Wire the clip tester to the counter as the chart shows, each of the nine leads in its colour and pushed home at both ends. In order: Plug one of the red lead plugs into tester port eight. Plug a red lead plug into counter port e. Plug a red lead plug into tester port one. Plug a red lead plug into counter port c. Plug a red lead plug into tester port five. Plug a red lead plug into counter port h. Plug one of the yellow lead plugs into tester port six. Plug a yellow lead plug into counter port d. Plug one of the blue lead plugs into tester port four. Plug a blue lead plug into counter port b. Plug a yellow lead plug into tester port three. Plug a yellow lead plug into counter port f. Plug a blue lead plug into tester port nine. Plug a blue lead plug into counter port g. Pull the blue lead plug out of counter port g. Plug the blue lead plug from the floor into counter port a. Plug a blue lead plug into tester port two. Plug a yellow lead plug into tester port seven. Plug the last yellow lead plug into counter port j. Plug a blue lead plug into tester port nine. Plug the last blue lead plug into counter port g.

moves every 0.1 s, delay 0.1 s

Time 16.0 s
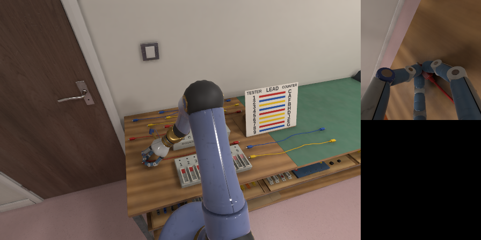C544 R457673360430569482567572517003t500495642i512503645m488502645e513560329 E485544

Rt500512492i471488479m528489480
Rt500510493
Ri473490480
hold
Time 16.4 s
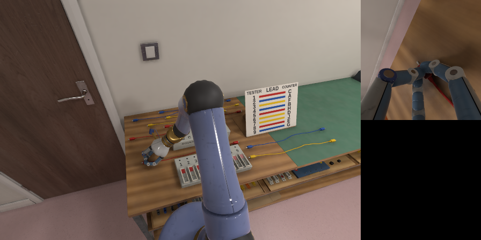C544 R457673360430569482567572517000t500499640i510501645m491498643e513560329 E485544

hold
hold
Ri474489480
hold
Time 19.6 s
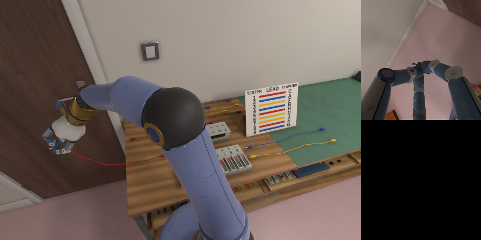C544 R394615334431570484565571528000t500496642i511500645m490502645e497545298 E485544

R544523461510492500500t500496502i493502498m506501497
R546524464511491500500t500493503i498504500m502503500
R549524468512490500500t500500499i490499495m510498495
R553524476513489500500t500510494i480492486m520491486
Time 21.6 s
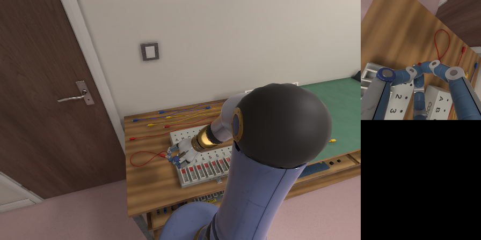C544 R493646346439578511479470593001t500495642i510502645m490502645e527535285 E485544

R533500507519482494500
R532499509520482494500i473488479m528488478
R532497513519482493500
R533498519519482493500
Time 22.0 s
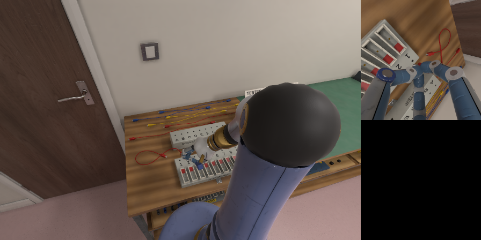C544 R508646350441578519453448571001t500495642i510502645m490502645e529536285 E485544

R534499523518482493500
R536499525518483492500
R536501525517485493500
R534506523514487494500e504509528
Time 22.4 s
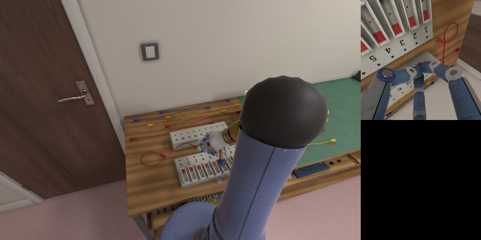C544 R523645360444579525432439539001t500495642i510502645m490502645e532537292 E485544

R529512520510491495500
R517518512
R508518505
R502510502500500500500
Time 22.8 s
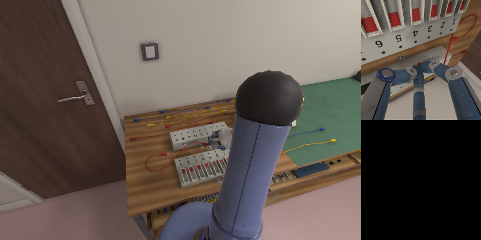C544 R534651367445579528425439524001t500496642i510501645m490502645e534542304 E485544

hold
hold
hold
hold
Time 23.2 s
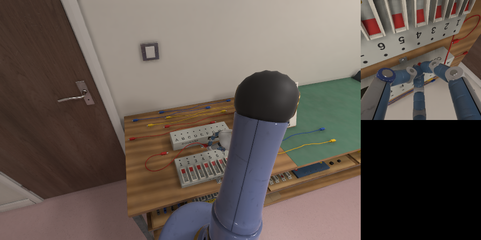C544 R534653367445579528425439524001t500496642i510501645m490502645e535543307 E485544

hold
R489499495499502499500
R477499491497504498500
R468498488493509496500
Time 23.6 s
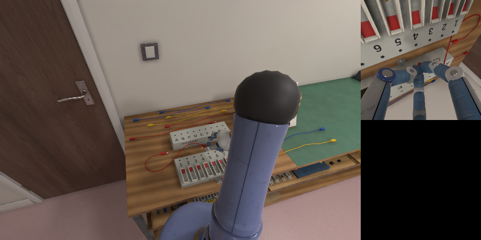C544 R531653366446579528425440526001t500496642i510501645m490502645e534542305 E485544

R463498487489514494500
R462498486488518493500t500513491
R463498487488520493500
R466498488489522492500
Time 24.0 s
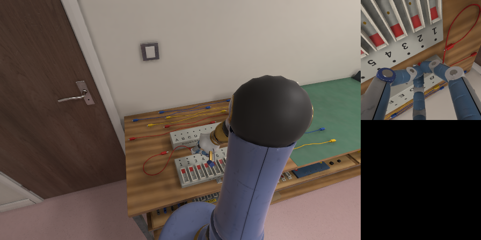C544 R515652360460588526429452552000t500496642i510501645m490501645e528537293 E485544

R467499489490523492500
R469500489493524493500
R470501490495524493500
R471501490496525493500t500512492
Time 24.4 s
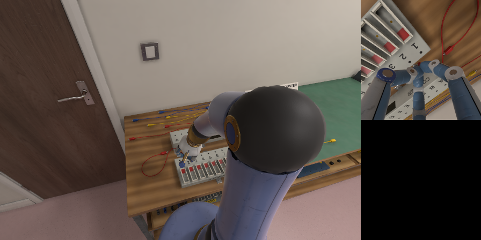C544 R501653355479595524447469579000t500497641i510501645m490501645e525535283 E485544

R471502490497525493500
R472503489500525493500
R471504489502526493500
R471506489504526494500
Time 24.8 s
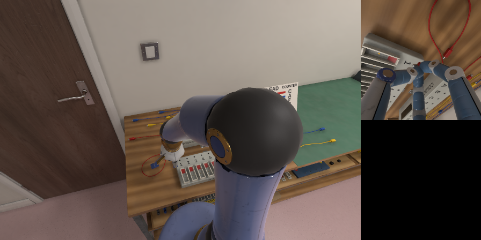C544 R489654350500597526477475594000t500497641i510500645m490501645e519536283 E485544

R471506489506526494500
R471507488507526494500
R470509488509525495500t500511493i474490481m526490481e457512497
R470511487512523496500t500505497i480494488m520494488
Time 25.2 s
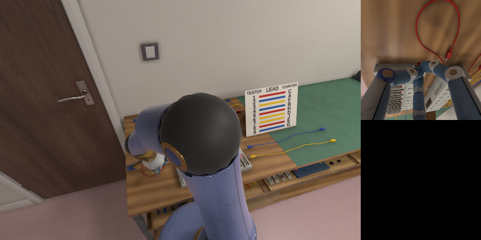C544 R476657345520593531511467594000t500497641i510500645m490501645e505539285 E485544

R469512486513523496500t500499500i488499494m512499494
R468514485514521497500t500497502i492501497m508500497
R467517485514519497500t500506497i482494489m519494489
R471520484512515498500t500515491i473489479m528488479
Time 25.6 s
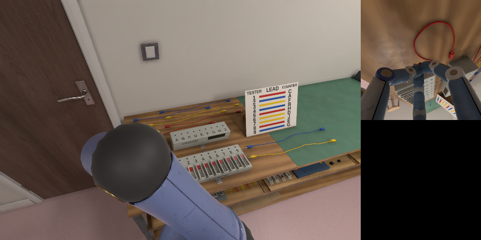C544 R463662339537584539537448577002t500494643i510502645m490502645e484547281 E485544

R476523485509510499500t500514491
R483520489506506500500t500511492i474490480m526490480
R490516492t500509494i475490482m525491482
R496510496i475491482
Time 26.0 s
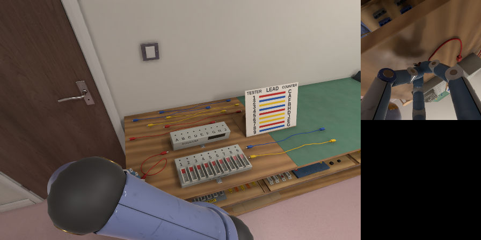C544 R454671333545578544546438564000t500497641i510501645m490500645e469559276 E485544

Rt500505497i480493487m520494487
R500500500t500499500i488498493m512499493
Rt500493503i496503499m504503499
Rt500492504i498504500m502504500
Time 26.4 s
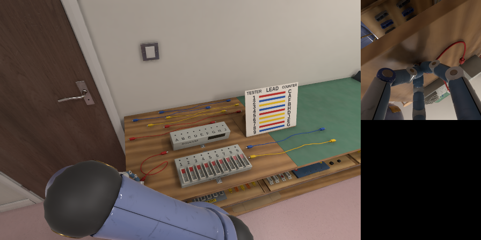C544 R453673332544578544546438564001t500495642i510502645m489501645e467560275 E485544

Rt500494503i498503500
Rt500499500i495499497m506500497
Rt500502499i494497497m506499497
Rt500498500i499500498m501502498
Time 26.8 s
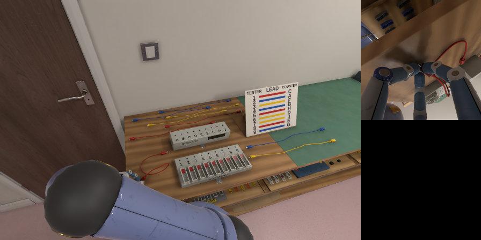C544 R453673332544578544546439564006t500490644i510506646m490503645e467560275 E485544

R501499500t500491502i505504500m495506501
R501498500t500489502i508505501m492508502
R499495499m492506502
R497489497
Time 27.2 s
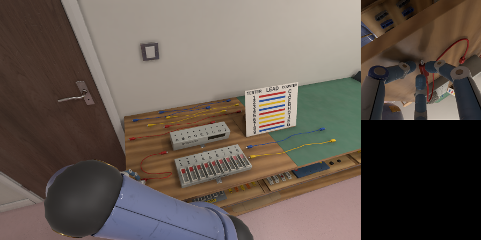C544 R453672332544578544546439564020t500481646i516509646m485509646e467560275 E485544

R495485495m498501500
R493483494
R492483493
R492484493
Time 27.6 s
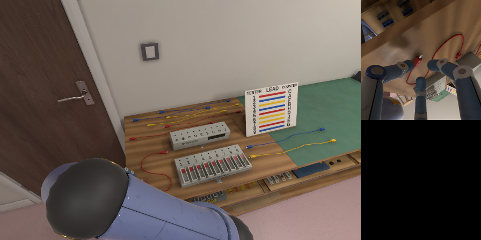C544 R451666330544579543546439564026t500479646i518510646m482510646e470557274 E485544

R495489495
R498495498
hold
hold
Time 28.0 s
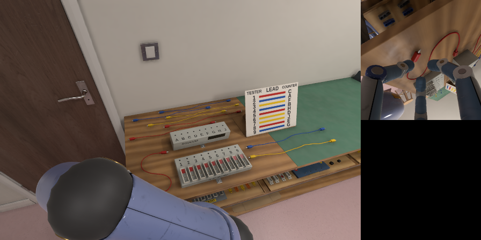C544 R449662328544579543546439564026t500479646i518510646m482510646e472555273 E485544

R503498511495493494500
R506496521489485489500
R507497523486482487500
R506497520485481487500
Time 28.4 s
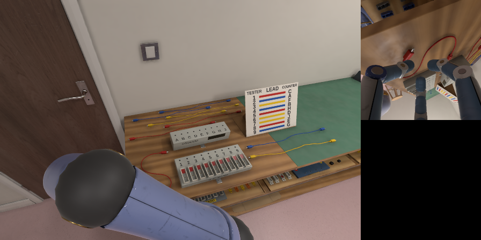C544 R450661334547578541529442576026t500479646i518510646m482510646e472556277 E485544

R505497518485480487500
R505497517485480486500
R505498516484481486500
R505498515483481487500
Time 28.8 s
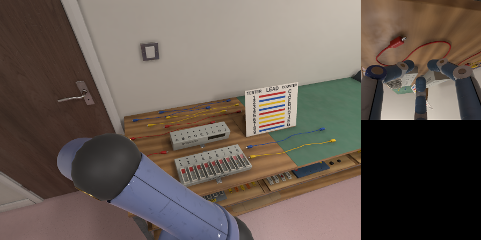C544 R453660342551577537493460591026t500479646i518510646m482510646e472556285 E485544

R505498514483481488500
R504498514484481488500
R504498514483481488500
R504498514483481488500
